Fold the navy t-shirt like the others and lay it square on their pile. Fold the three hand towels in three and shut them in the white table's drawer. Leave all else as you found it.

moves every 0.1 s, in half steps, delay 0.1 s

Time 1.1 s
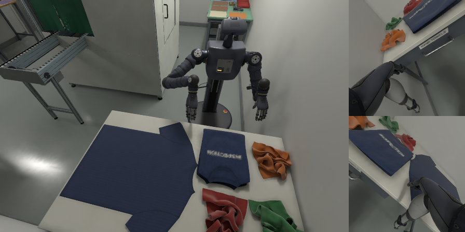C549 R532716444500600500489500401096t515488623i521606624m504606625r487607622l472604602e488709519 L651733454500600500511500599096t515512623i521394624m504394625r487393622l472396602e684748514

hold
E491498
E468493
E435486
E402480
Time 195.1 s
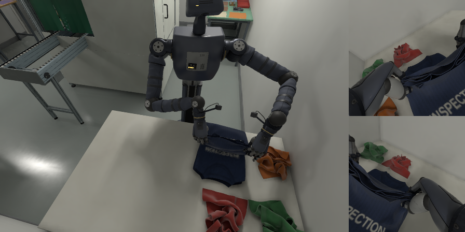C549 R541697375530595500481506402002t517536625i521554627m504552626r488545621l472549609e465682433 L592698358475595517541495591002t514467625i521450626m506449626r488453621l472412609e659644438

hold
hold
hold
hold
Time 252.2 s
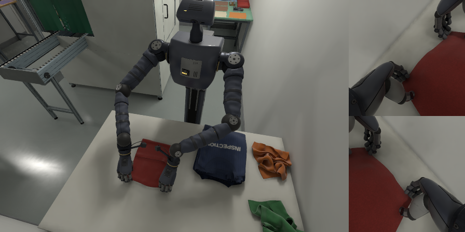C549 R435733345500600500499500400036t515521625i521573625m504573625r487572622l472576609e422665445 L484733331500600500548500588036t515479625i521428626m504428625r488427622l472424610e570667381

R500502504t500505500i500496500m500495500r500495500l500496500 L504502505t500495500i500506500m500505500r500505500l501504500
R500502504t500505500i500495500m500495500r500495500l500496500 Lt500495500i500506500m500505500r500505500l501505500
R500500504t500505500i500495500m500495500r500494500l500495500 L502502504t500495500i500507500m500505500r500505500
R500500504t500505500i500495500m500495500r500494500l500495500 L502502506t500494500i500507500m500505500r500505500l500505500
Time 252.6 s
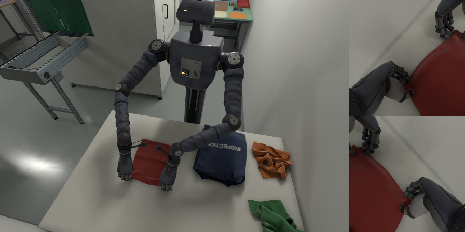C549 R435733346500600500499500400025t515527625i521567625m504566625r487566622l473570609e421665446 L484733332500600500548500588023t515473625i521435626m504434625r488433622l473430610e571667381

R500502504t500505500i500495500m500495500r500494500l500495500 L504502505t500495500i500507500m500505500r500505500l500505500
R500502506t500506500i500495500m500495500r500494500l500494500 L504502505t500494500i500507499m500505500r500505500l500505500
R500500506t500506500i500495500m500495500r500494500l500494500 Lt500494500i500508499m500505500r500505500l500506500
R500502504t500506500i500494500m500495500r500494500l500494500 L503502503t500494500i500507500m500505500r500505500l500506500
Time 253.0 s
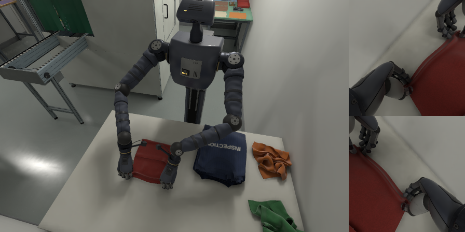C549 R435733347500600500499500400013t515533625i521562626m504561626r487558622l472563610e421665447 L485733333500600500548500588010t515467625i521443626m504440625r488440622l473436610e571667381

R498502505t500506500i500494500m500494500r500494500l500494500 L504502505t500494500i500506500m500505500r500505500l500506500
R500502504t500507499i500493499m500494499r500494500l500494500 L504504505t500493499i500507498m500506499r500505500l500506499
R500502504t500508499i500493499m500494499r500494500l500494500 L504504505t500492499m500506500r500505500l500506499
R500502506t500508499i500493499m500494499l500494500 Lt500495499i499504499m500506500r500506500l500506500
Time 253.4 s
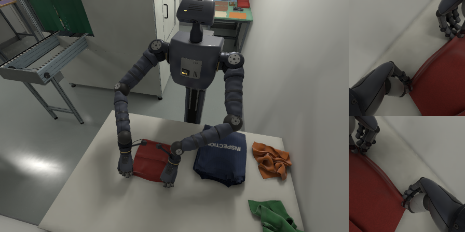C549 R435733348500600500499500400003t515538625i521556626m504555626r487551622l472556610e420665448 L485733334500600500548500588002t515464626i522448626m504446626r488446622l472444609e572668381

R499502507t500503499m500493499r500497499l500494500 L504504505m500506499r500506500
R499502507i500492499m500498499 L504504505t501488497i499507498m500503498l500504500
Rt500512497m500496498 L504504505t502475491i498514494m500506496
R500504504t502526491i499488495m500493496 L504504505t504464483i497521490m501509494
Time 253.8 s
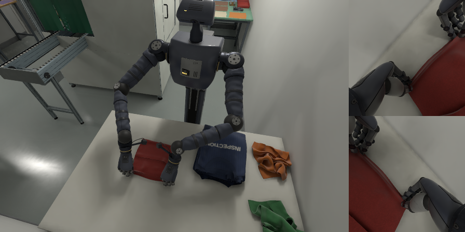C549 R435733349499600500499500400002t515536626i522552626m504554626r487547621l472549610e419665449 L486733335500600500548500588001t515464626i522448626m504447626r488452622l472450609e573668381

Rt504537483i498483492m501489495 Lt505461480i497523489m501511494
Rt504539480i497480490m501488494 Lt505463481
hold
Ri500478490 L500504500i496523489
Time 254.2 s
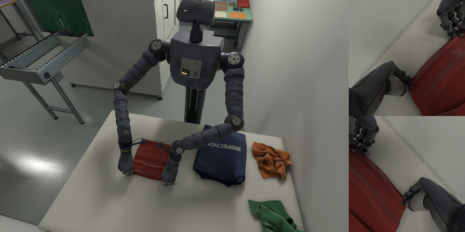C549 R436733349499600500499500400000t515541625i520554626m503553626r487547621l472549610e419665449 L486733336500600500548500588000t516461625i523448626m504447626r488453622l472451609e574668381

hold
hold
R500498500 L502498499
R500494500497500499500 L503494501498500501500
R498488501496500500500e490490506 L501488502496500502500
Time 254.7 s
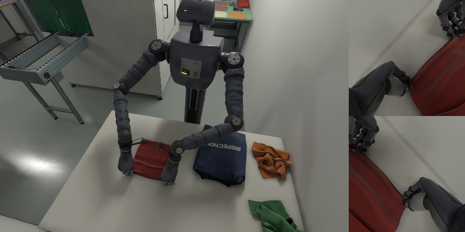C549 R435733349499600500499500400000t516541625i522554626m503551626r487547621l472549610e419665450 L486733336500600500548500588000t515461625i522448626m504447626r488453622l472451609e574668381

R499484503t503536481 L502484504496500502500
R501482502496500502500 L502482506
R501482502496500502500t504534482 L503482507496500500500
R502480504496500502500 L503480507494500500500
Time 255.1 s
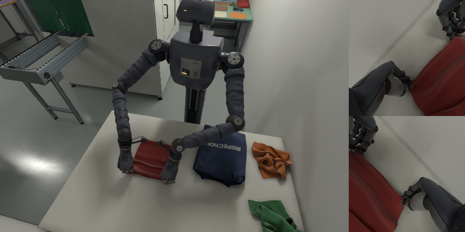C549 R435730350499600497499497400000t516544624i522555627m504544622r487547621l472549610e417663451 L486730336499600498548502588000t515461625i521448626m504447626r488453622l472451609e576667380

R501476508494500502500 L504478509494500502500
R503474512494500502500 L503474512494500502500
R504474516494500500500 L504474516494500500500
R504474520494500500500 L505474517494500500500e513490495
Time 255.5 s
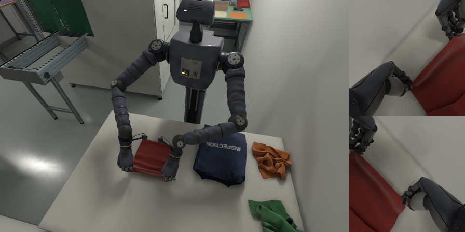C549 R436725351498600494499494400000t516544624i522555627m504544622r487547621l472549610e414662454 L487725338498600493548507588000t515461625i521448626m504447626r488453622l472451609e578667380

R505476522494500502500 L506474519494500502500e515490494
R505476524493500503500 L505474524493500503500
R507478527490500502500 L507476527490500502500
R509478533488500503500 L509478533488500503500
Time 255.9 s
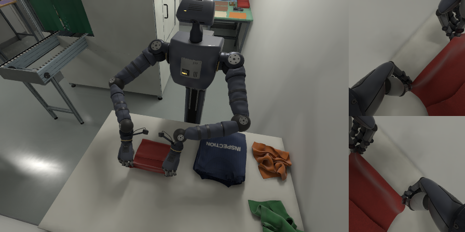C549 R437720355496599489500489401000t516544624i522555627m504544622r487547621l472549610e410662459 L488720342497599488547512587000t515461625i521448626m504447626r488453622l472451609e582665379

R510478535488500503500 L510480535488500503500
R509478539488500503500 L509480539488500503500
R509480539488500503500 L509482539488500503500
R506488526 L508488525
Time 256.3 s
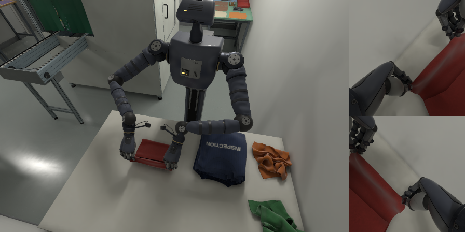C549 R439715362494598480500480402000t516544624i522555627m504544622r487547621l472549610e407663468 L489715349494598480547521586000t515461625i521448626m504447626r488453622l472451609e585667380

L504496509
hold
R499502498
hold
